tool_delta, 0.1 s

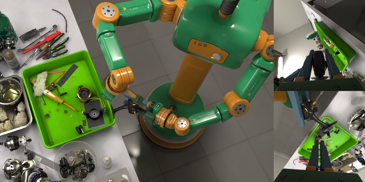R -32 1056 437, -20 97 15, -60 0 -80, 4. L 37 1132 457, -84 20 51, -3 91 -41, 32. Camera 1261, 6 92 40, 100 -6 0

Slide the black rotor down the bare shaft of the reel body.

R483520528502514518503 L503510495489511525469
